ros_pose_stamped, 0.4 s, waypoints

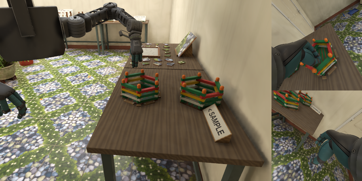R 564 -63 954, 0 0 -100, 51 86 0, 61, tips 15 9 125, 23 84 125, 7 84 125, -10 40 66. L 317 502 948, 0 0 -100, -96 28 0, 0, tips 16 -43 124, 24 -51 125, 6 -49 124, -10 -41 60. Base. Camera 1148 126 1280, -80 37 -48, 42 91 -1
right_pose: {position: {x: 0.5636, y: -0.0632, z: 0.9536}, orientation: {x: 0.263, y: 0.965, z: 0.000, w: 0.002}}
right_gripper: {position: 0.0605}
right_thumb: {thumb_x: 0.0148, thumb_y: 0.0088, thumb_z: 0.1245}
right_index: {index_x: 0.0235, index_y: 0.0844, index_z: 0.1249}
right_middle: {middle_x: 0.0066, middle_y: 0.0842, middle_z: 0.1252}
right_ring: {ring_x: -0.0098, ring_y: 0.0403, ring_z: 0.0656}
left_pose: {position: {x: 0.3170, y: 0.5019, z: 0.9481}, orientation: {x: 0.599, y: -0.801, z: 0.001, w: 0.002}}
left_gripper: {position: 0.0000}
left_thumb: {thumb_x: 0.0158, thumb_y: -0.0431, thumb_z: 0.1236}
left_index: {index_x: 0.0236, index_y: -0.0508, index_z: 0.1254}
left_middle: {middle_x: 0.0064, middle_y: -0.0495, middle_z: 0.1241}
left_ring: {ring_x: -0.0101, ring_y: -0.0413, ring_z: 0.0600}
base: {forward: 0.0000, left: 0.0000, turn_left: 0.000}

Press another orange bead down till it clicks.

right_pose: {position: {x: 0.5634, y: -0.0635, z: 0.9531}, orientation: {x: 0.261, y: 0.965, z: -0.001, w: 0.003}}
right_thumb: {thumb_x: 0.0157, thumb_y: 0.0080, thumb_z: 0.1242}
right_index: {index_x: 0.0236, index_y: 0.0847, index_z: 0.1248}
right_middle: {middle_x: 0.0066, middle_y: 0.0847, middle_z: 0.1247}
right_ring: {ring_x: -0.0098, ring_y: 0.0403, ring_z: 0.0657}
left_pose: {position: {x: 0.3155, y: 0.4518, z: 0.9419}, orientation: {x: 0.600, y: -0.800, z: 0.002, w: -0.002}}
left_thumb: {thumb_x: 0.0163, thumb_y: -0.0549, thumb_z: 0.1196}
left_index: {index_x: 0.0217, index_y: -0.0446, index_z: 0.1229}
left_middle: {middle_x: 0.0055, middle_y: -0.0455, middle_z: 0.1222}
left_ring: {ring_x: -0.0102, ring_y: -0.0428, ring_z: 0.0568}
base: {forward: -0.0001, left: 0.0000, turn_left: 0.000}
